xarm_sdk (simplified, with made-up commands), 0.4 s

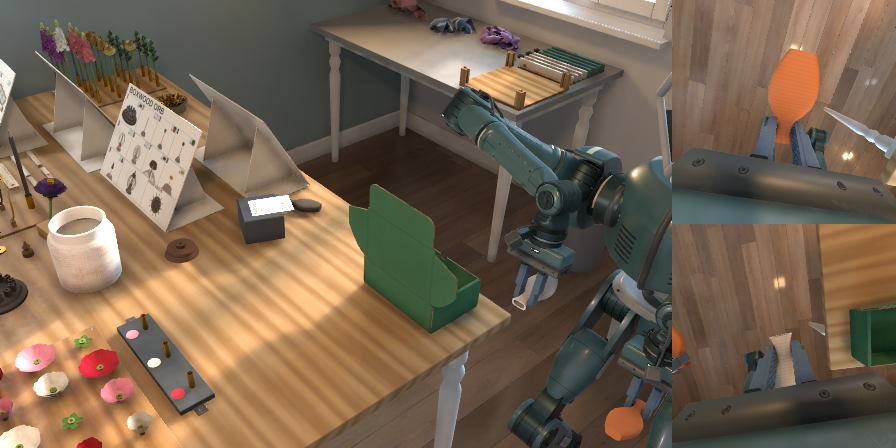R 365 -129 237, 21 0 -98, 1 -100 0, 21. L 366 129 141, 14 0 -99, 0 -100 0, 21. Base. Camera 1309 375 1109, -55 -61 -57, -74 67 0
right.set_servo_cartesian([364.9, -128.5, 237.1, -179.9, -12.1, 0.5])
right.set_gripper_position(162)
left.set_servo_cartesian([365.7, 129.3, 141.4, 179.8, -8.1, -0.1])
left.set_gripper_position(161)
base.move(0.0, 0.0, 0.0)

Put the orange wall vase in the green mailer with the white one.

right.set_servo_cartesian([365.0, -128.5, 237.4, -179.8, -12.1, 0.4])
right.set_gripper_position(91)
left.set_servo_cartesian([365.9, 129.2, 141.6, 179.8, -8.1, -0.1])
left.set_gripper_position(95)
base.move(-60.4, -33.5, 7.0)
